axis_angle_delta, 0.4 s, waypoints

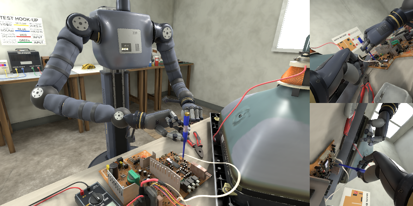R 587 -47 810, 96 19 -20, -16 97 17, 11, tips 14 36 123, 24 61 125, 6 64 124, -10 43 56, -22 42 51. L 522 48 780, 58 -40 -71, -59 39 -71, 0, tips 21 -44 80, 18 -47 124, 6 -44 75, -10 -40 66, -22 -39 60. Base. Camera 955 -409 1108, -78 53 -34, 55 83 2

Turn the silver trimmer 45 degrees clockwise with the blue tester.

right position: 0.3 0.1 -0.1; gripper: 0.0; thumb: 0.2 1.2 -0.4; index: -0.2 -0.8 -0.3; middle: 0.0 -0.5 -0.2; ring: 0.0 0.0 0.0; little: 0.1 0.0 0.1
left gripper: 0.0; thumb: 0.0 0.0 0.0; index: 0.0 0.0 0.0; middle: 0.0 0.1 0.0; ring: 0.0 0.0 0.0; little: 0.0 0.0 0.0
